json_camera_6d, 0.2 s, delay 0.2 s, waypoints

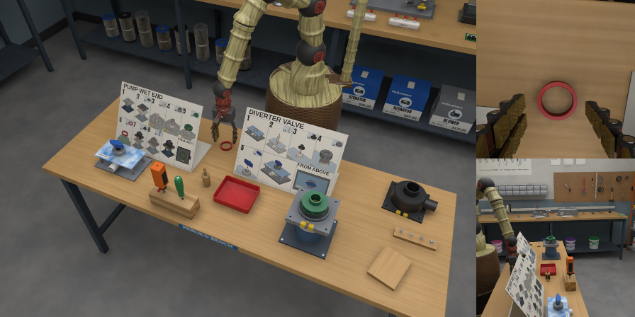R -59 -93 1752, 2 69 73, 95 22 -23, 74. Base. Camera 1259, -2 -69 -72
{"arm": {"position": [-0.059, -0.093, 1.752], "rotation": [0.316, -0.693, 0.648, 0.949, 0.220, -0.227], "gripper": 0.074}, "base": [0.000, 0.000, 0.000]}

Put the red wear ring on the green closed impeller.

{"arm": {"position": [-0.058, -0.088, 1.758], "rotation": [0.315, -0.694, 0.648, 0.949, 0.223, -0.223], "gripper": 0.074}, "base": [0.000, 0.000, 0.000]}
